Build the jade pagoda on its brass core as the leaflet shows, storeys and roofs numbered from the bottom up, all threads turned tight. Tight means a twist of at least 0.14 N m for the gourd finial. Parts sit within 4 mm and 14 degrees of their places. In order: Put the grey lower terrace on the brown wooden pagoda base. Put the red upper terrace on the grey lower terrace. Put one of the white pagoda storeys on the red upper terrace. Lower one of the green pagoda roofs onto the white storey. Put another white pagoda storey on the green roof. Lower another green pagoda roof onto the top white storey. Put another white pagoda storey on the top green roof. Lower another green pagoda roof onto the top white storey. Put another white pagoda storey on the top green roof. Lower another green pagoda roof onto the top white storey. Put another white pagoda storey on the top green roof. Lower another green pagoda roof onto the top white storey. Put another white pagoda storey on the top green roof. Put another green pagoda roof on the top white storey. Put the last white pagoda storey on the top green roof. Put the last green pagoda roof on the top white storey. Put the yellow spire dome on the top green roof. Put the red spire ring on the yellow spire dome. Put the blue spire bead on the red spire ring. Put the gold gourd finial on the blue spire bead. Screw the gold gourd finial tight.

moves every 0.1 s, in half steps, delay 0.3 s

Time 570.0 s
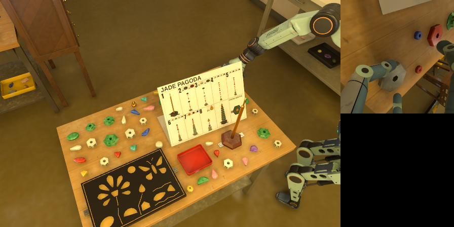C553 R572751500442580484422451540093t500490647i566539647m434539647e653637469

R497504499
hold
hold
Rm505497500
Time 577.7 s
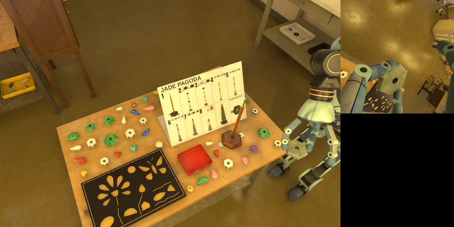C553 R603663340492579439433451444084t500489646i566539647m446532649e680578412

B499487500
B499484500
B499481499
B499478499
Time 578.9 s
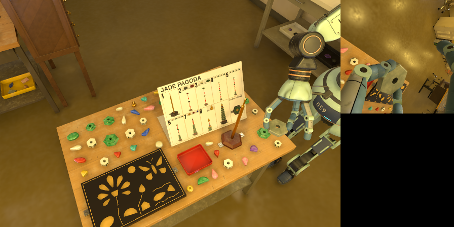C553 R593663362492579439433451444084t500489646i566539647m446532649e670578433

B498461499
B498462500
B498462500
B498462499
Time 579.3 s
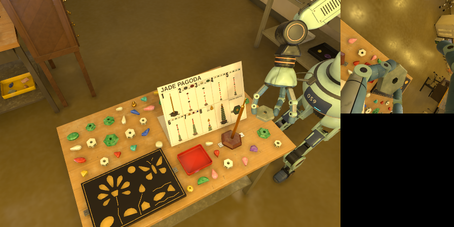C553 R586663376492579439433451445084t500489646i566539647m446532649e663578447

B498462499
B498463499
B498465499
B498466499
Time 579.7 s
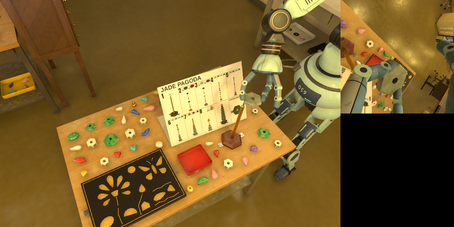C553 R579663392492579440433451445084t500489646i566539647m446532649e656578462

B499468499
B499470499
B499473500
B499476500
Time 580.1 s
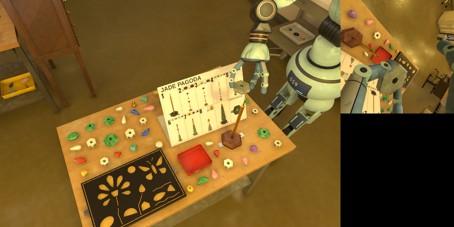C553 R572663406492579439433451445084t500489646i566539647m446532649e649578477

B499479500
B499482499
B499485499
B499488500
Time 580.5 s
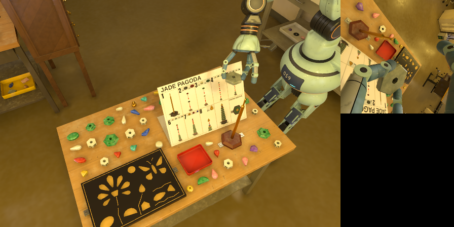C553 R566663418492579439432451445084t500489646i566539647m446532649e644578488

B499492500
B500495500
hold
hold
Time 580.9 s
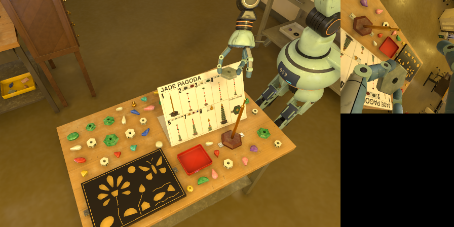C553 R563663424492579439432451445084t500489646i566539647m446532649e641578494

hold
hold
hold
hold
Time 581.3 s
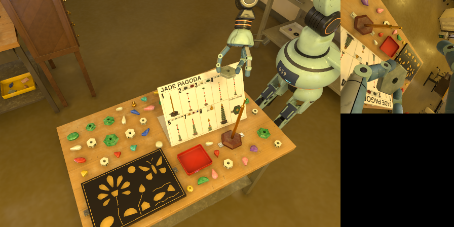C553 R563663425492579440432451445084t500489646i566539647m446532649e641578495

hold
R505504487500498500500
R510510473
R513518456500494500500
R516524444500492500500
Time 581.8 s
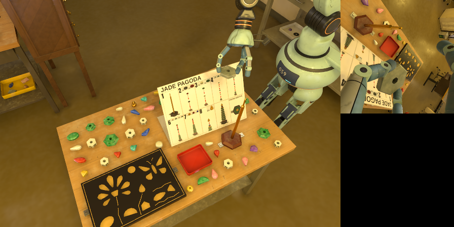C553 R563663425492579440432451445084t500489646i566539647m446532649e641578495

R518524440500492500500
R522520443500492500500
R519514456498494501500
R513508472498496501500
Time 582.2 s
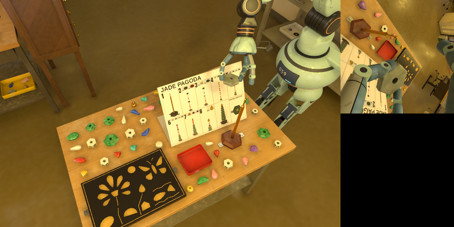C553 R565667416494579439435451442084t500489646i566539647m446532649e638579492

R507502488
R503500496
hold
hold
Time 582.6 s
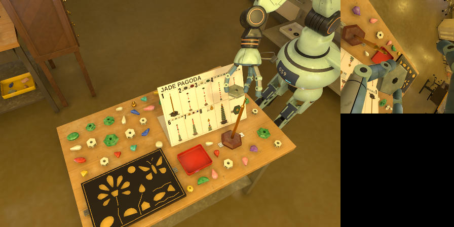C553 R569670406497579439437451439084t500489646i566539647m446532649e636581488

R508500498
R516502497501502502500
R525504493503504501500
R532508492503504501500
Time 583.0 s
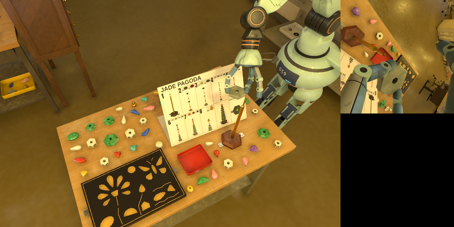C553 R570670406497579439438451439084t500489646i566539647m446532649e636581487

R532508492503504501500
R528508493
R520510495503502501500
R512512497
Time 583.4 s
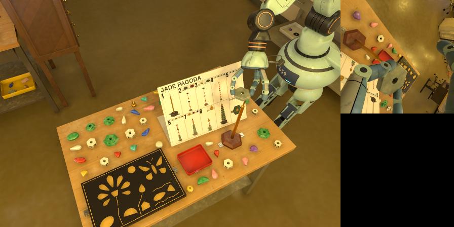C553 R576672404495580440436451440084t500489646i566539647m446532649e639580488

R506516499
R502520499
R500528500
R500534500
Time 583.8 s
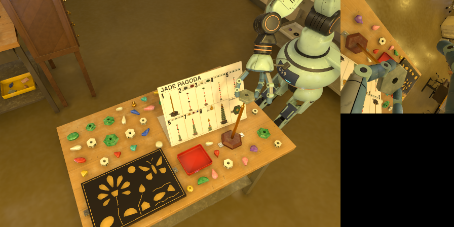C553 R580674404493581442436452440084t500489646i566539647m446532649e642579488

R500538500
R500538500
R500532500
R500526500
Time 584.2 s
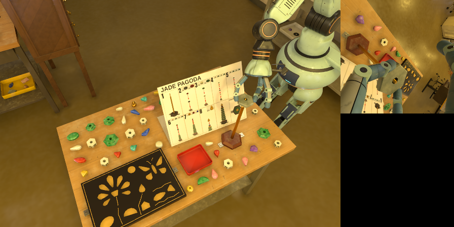C553 R580681403493581442436452440084t500489646i566539647m446532649e640580486

R501524502
R500524500
R500524500
R500526500
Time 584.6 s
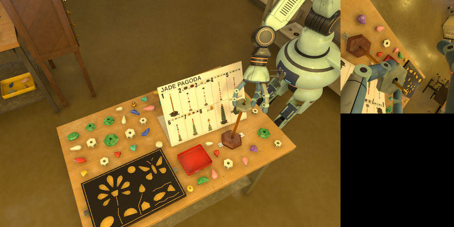C553 R580688403494581442436452440084t500489646i566539647m446532649e637582484

R499528498
R499530498
R499532498
R499538498
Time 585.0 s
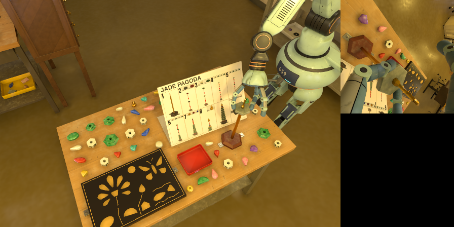C553 R580693404493581442436452440084t500489646i566539647m446531649e634584482

R499550498
R499562498
R499574498
R499584498
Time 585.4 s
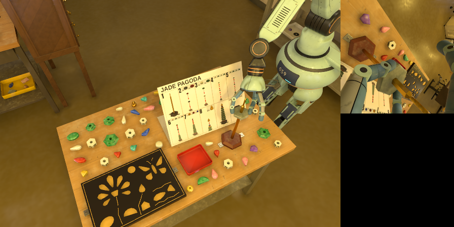C553 R580701404493581442436452440084t500489646i566539647m446531649e631587479

R499590498
R498590496
R499590498
R497586499
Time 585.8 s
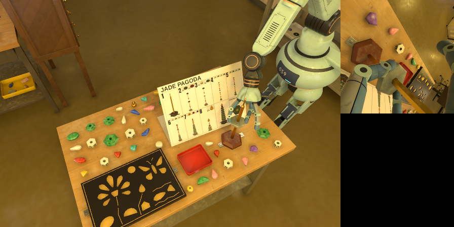C553 R580718404494581442436452440084t500489646i566539647m445531649e624595474

R496576497498500501500
R498564496
R498548496
R498536496
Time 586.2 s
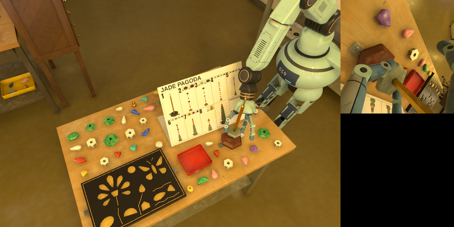C553 R580735404494581442436452440084t500489646i566539647m445531649e615607467

R499524498
R499516498
hold
Rt500501501
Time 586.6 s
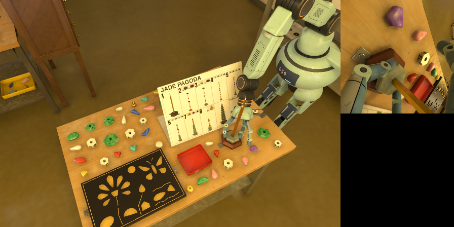C553 R580746404493581441436452441084t500489646i566539647m445530649e611616464

hold
Rt500501502
Rt500502501m494504500
Rm493504499
Rt500502499m492505499
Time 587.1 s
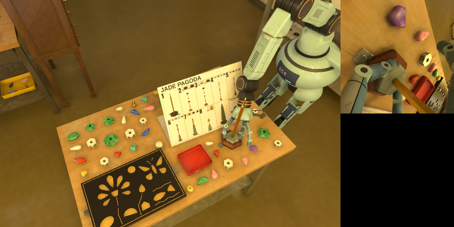C553 R580747404493581441436451441084t500489647i566539647m445531649e610617463

Rm492505499
R494502496t500499498m498501500
Rt500498498m501499500
Rt500497498
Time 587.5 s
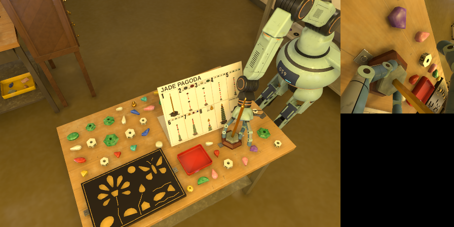C553 R580748404493581441436451440087t500492647i566539647m440535648e610617463

Rt500497500m502499500
Rt500498502
Rt500502502
Rt500507500
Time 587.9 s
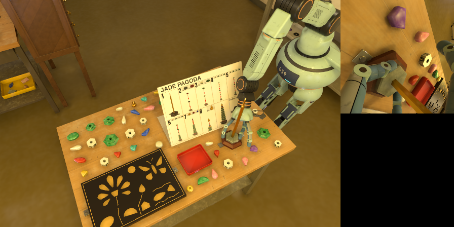C553 R580748403494581441436451440090t500490645i566539647m438535648e610617463

Rt500509499
Rt500507500
Rt500504500
Rt500501500
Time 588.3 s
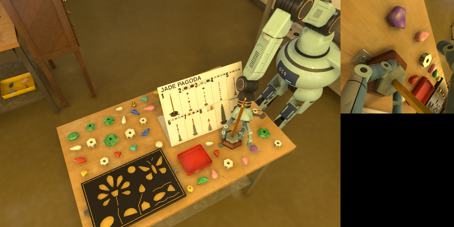C553 R580748404494581441436451440088t500491646i566539647m439535648e610617463

Rt500497500
Rt500493499
Rt500493497
Rt500493498
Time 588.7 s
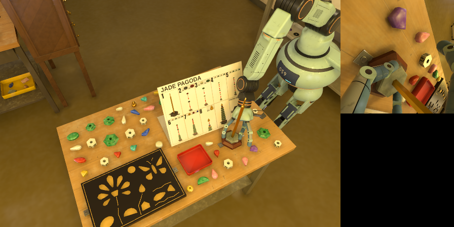C553 R580748404494581441436452440086t500493647i566539647m439535648e610617463

Rt500494500
Rt500496503
Rt500507501
R499500503t500510499
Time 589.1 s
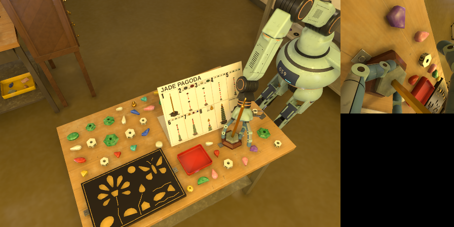C553 R580748403493581441436451441090t500488644i566539647m439535648e610617463

R501496506t500510499
R501488511t500511498
R500476518t500509499
R500466529t500506499
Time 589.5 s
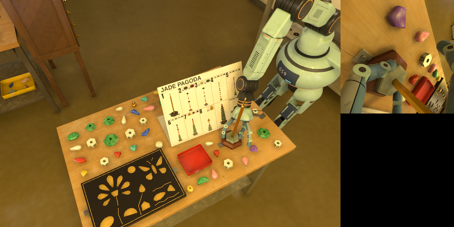C553 R580748404493581441436451440088t500491645i566539647m439535648e610617463

R503454539500498500500t500497501
R503442543500496500500t500492502m500500499
R501422544502492499500t500492501
R494404545502490499500
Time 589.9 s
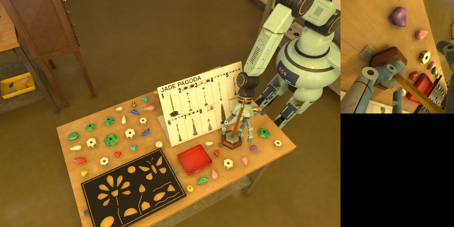C553 R580744408493581441436451441082t500500645i566539647m439535648e611613466

R490388544499486498500
R486378546499484498500
R483374548502482499500
R480374547502482499500m500500499
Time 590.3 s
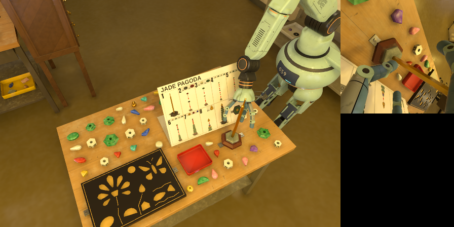C553 R580727417496581441439451438088t500491646i566539647m439535648e617599476

R476374549501482497500
R475378550501480497500
R472382553502480499500
R467384557502480499500
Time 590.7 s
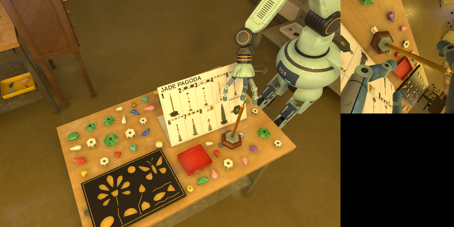C553 R577700427503580440447451431088t500490646i566539647m439535647e628585489

R464388564501480497500
R458396571501480497500
R453418575500480500500
R451444578500482500500
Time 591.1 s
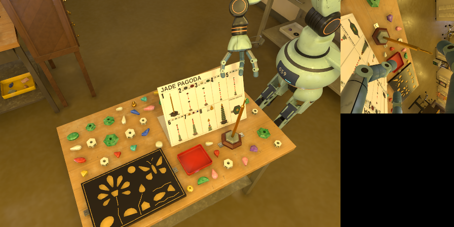C553 R572677437511580441456451425088t500490646i566539647m439535646e635580497

R450476577501484497500
R450508577501484497500
R449546575500484500500
R450574572500482500500
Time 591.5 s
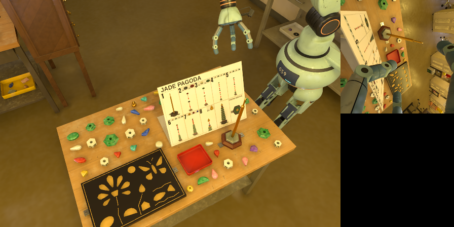C553 R561656454520580444468451419088t500490646i566539647m439535646e631581501

R455596568500482500500
R460608561500482500500
R466618554502480499500
R468624548502480499500
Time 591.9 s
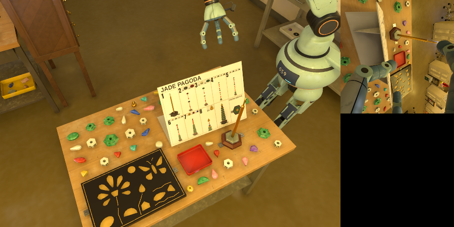C553 R550664470528580447478451416088t500490646i566539647m439535646e617590506

R471626542500482500500
R476626538501484502500
R478628537503484501500
R480626534501484502500
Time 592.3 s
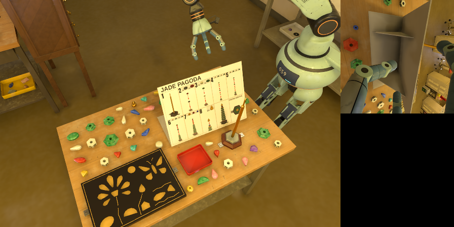C553 R543689483537579451490451413088t500490646i566539647m439535646e601607510

R483626530501484502500
R486616527500488500500
R490602525502490499500
R494582520501492502500
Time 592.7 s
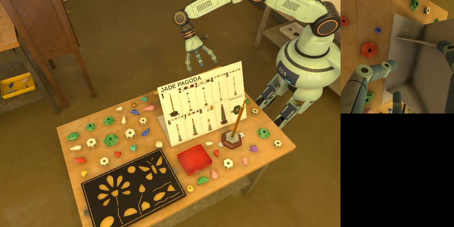C553 R538717491543579456502451413088t500490646i566539647m439535646e589628513

R498556514501494502500
R500534509
R499516503
R498504501501500502500
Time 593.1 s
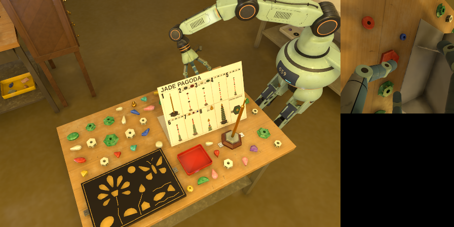C553 R536739496547579460509451414088t500490646i566539647m439535646e583649516

hold
hold
R511508490
R523516483500502500500
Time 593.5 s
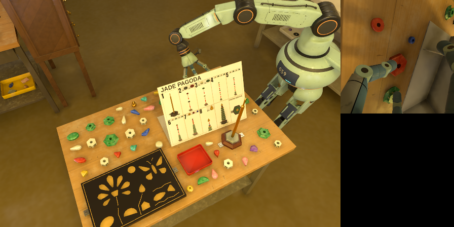C553 R536744498547579461510451413088t500490646i566539647m439535646e583653516

R524522480
R520524482
R515524484
R512520488
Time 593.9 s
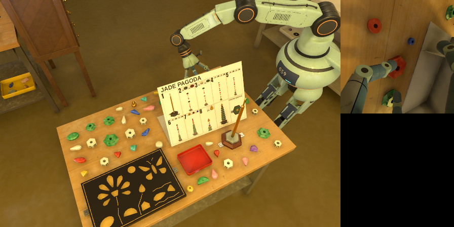C553 R538745496547579461510451413088t500490646i566539647m439535646e583650515

R509516491
R506512493
R504508494
R502506495
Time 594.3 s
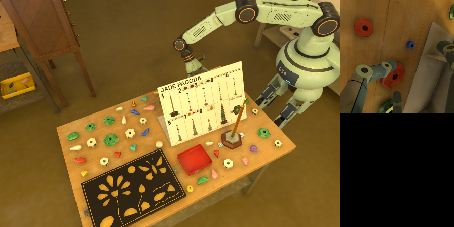C553 R542750492546579461510451413088t500490646i566539647m439535646e583649513

R501504497
hold
hold
hold
